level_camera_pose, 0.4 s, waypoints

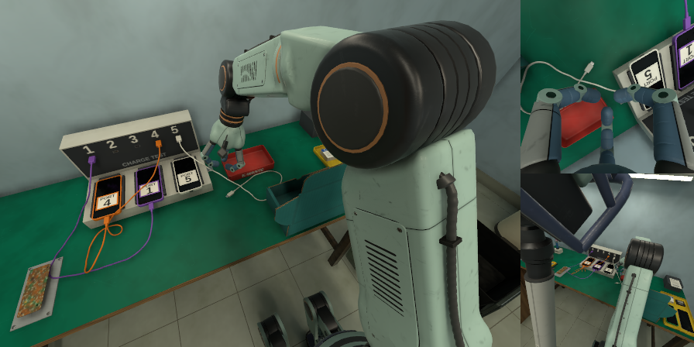R -112 449 435, -26 96 -9, -81 -17 56, 22, tips 0 -19 133, 17 9 133, -17 9 132. Base. Camera 558, 0 74 67, 100 0 0
R472612359474596491419483556022t500500500i500500500m500500500 B500500500

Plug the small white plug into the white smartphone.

R476625357477594474405483525022i499500500m499501500
